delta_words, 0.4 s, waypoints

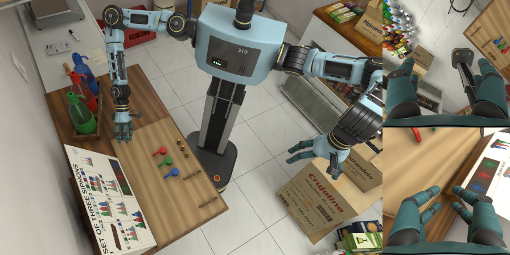R -243 1041 591, 7 72 -69, -14 -68 -72, 21, tips 19 -19 131, 19 18 131, -19 18 131, -19 -18 131. L 405 660 314, 0 100 0, -94 0 35, 112, tips 19 66 131, 19 -66 131, -19 -66 131, -19 66 131. Base. Camera 1165, 5 84 54, 100 -7 0

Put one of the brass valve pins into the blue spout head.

R right 157 down 18 near 22 tipaway 21 ccw 23 tipleft 16 close 1t500500500i500500500m500500500r500501500 L right 1 down 1 near 1
